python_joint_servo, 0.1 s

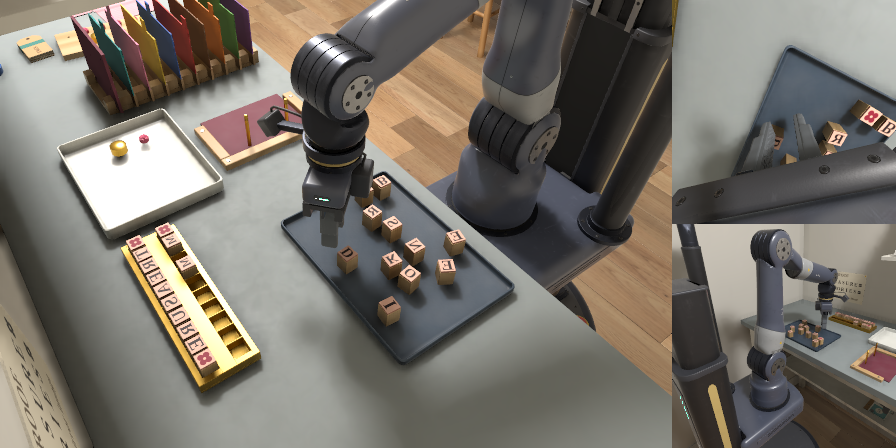R joints -4 13 94 0 73 52, 426 23 851, 1 0 -100, -74 -67 -1, 26. Torso joints 284. Base. Camera 706 423 1390, -39 -55 -74, -82 58 0
arm.servo_j([-0.062, 0.223, 1.642, 0.000, 1.268, 0.899])
arm.gripper.move(0.026)
torso.move(0.284)
base.move(0.000, 0.000, 0.000)

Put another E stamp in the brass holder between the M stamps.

arm.servo_j([-0.185, 0.100, 1.777, 0.002, 1.265, 0.804])
